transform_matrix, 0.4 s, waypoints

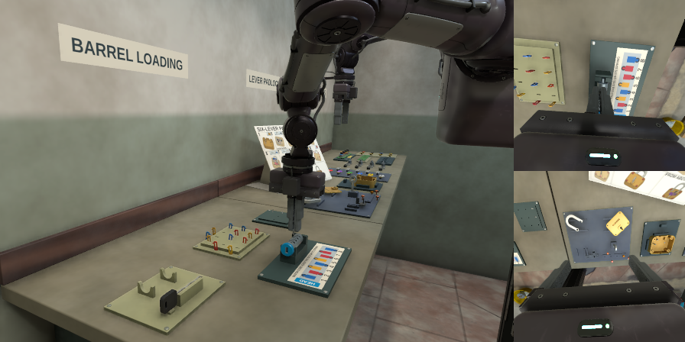R 417 -316 286, 0 0 -100, 0 -100 0, 110. L 401 194 73, 0 0 -100, -100 2 0, 2. Base. Camera 185 856 325, 42 -89 -19, -90 -43 3
right matrix: 1.000 0.000 -0.002 0.417 0.000 -1.000 0.002 -0.316 -0.002 -0.002 -1.000 0.286; gripper: 0.110
left matrix: -0.015 -1.000 0.000 0.401 -1.000 0.015 0.000 0.194 0.000 0.000 -1.000 0.073; gripper: 0.002
base: 0.000 0.000 0.000

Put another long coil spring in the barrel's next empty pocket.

right matrix: 1.000 0.000 -0.001 0.417 0.000 -1.000 0.001 -0.316 -0.001 -0.001 -1.000 0.286
left matrix: -0.014 -1.000 0.001 0.401 -1.000 0.014 -0.001 0.194 0.001 -0.001 -1.000 0.070; gripper: 0.000
